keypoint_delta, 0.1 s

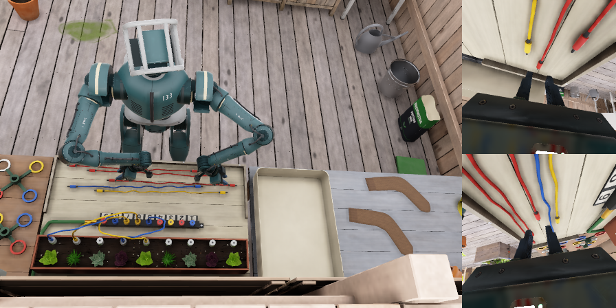R -262 1691 726, -58 81 -3, -2 -5 -100, 27. L 241 1696 736, 57 82 1, -9 5 99, 27. Base. Camera 1775, 14 88 46, 99 -16 0

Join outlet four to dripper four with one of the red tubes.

R502524502489491502492494502 L505523501515490502512492502
